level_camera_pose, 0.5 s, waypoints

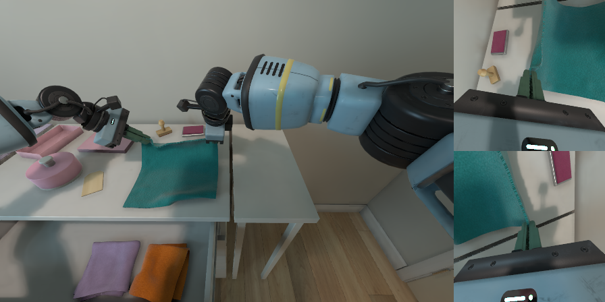R -38 328 423, -8 91 41, 1 -41 91, 3. L -264 331 423, 57 75 34, -1 41 -91, 3. Base. Head 0 42. Camera 1244, 0 67 74, 100 0 0
R491582356492591541501459591003 L434583356557575534499541409003 B500500500 E500500

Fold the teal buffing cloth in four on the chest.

R491588364492590543501457590000 L434588364557574536500544410000
